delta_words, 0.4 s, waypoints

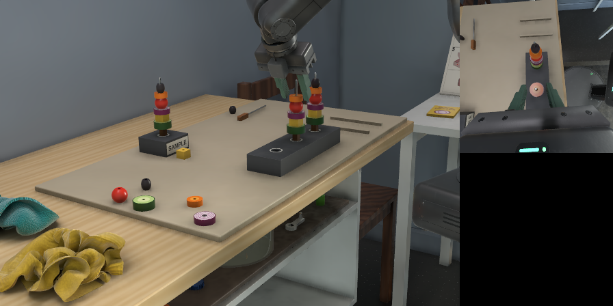R 130 308 1349, 27 86 42, 85 0 -53, 40. Base. Camera 461, -1 31 95, 100 3 0

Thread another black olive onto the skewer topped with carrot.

R left 16 up 13 near 10 tipaway 0 B500500500
